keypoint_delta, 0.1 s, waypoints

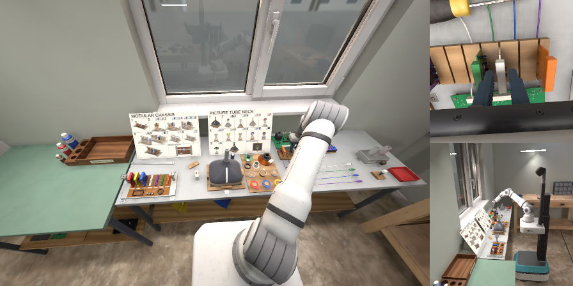R 514 700 618, 6 100 0, -100 6 0, 21. Base. Camera 771, 0 72 69, 100 0 0

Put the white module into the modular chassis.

R500500500479501501521498501
